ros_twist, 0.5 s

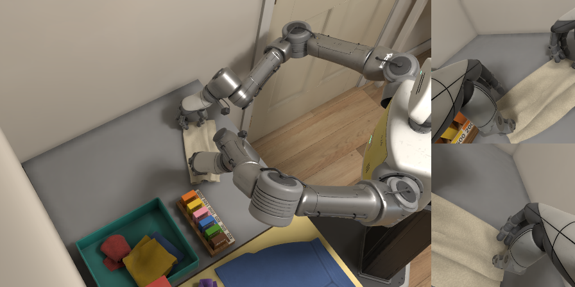R 710 -36 18, -4 2 -100, 94 33 -3, 27, tips 15 29 134, 25 72 135, 6 73 135, -11 73 132. L 618 136 57, 5 -23 -97, -98 -18 0, 34, tips 13 -16 134, 16 -85 136, 6 -47 80, -11 -43 71. Base. Camera 452 919 1504, 9 -52 -85, -96 -26 6

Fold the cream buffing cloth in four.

right_twist: {linear: {x: -0.008, y: -0.004, z: 0.001}, angular: {x: 0.00, y: 0.00, z: 0.00}}
right_gripper: {position: 0.041}
right_thumb: {thumb_x: -0.001, thumb_y: -0.008, thumb_z: 0.000}
right_index: {index_x: 0.000, index_y: 0.008, index_z: 0.000}
right_middle: {middle_x: 0.000, middle_y: 0.014, middle_z: 0.001}
right_ring: {ring_x: 0.000, ring_y: 0.006, ring_z: 0.000}
left_twist: {linear: {x: 0.000, y: 0.000, z: 0.000}, angular: {x: 0.00, y: 0.00, z: 0.00}}
left_gripper: {position: 0.034}
left_thumb: {thumb_x: 0.000, thumb_y: 0.000, thumb_z: 0.000}
left_index: {index_x: 0.000, index_y: 0.000, index_z: 0.000}
left_middle: {middle_x: 0.000, middle_y: 0.000, middle_z: 0.000}
left_ring: {ring_x: 0.000, ring_y: 0.000, ring_z: 0.000}
cmd_vel: {linear: {x: 0.000, y: 0.000}, angular: {z: 0.000}}
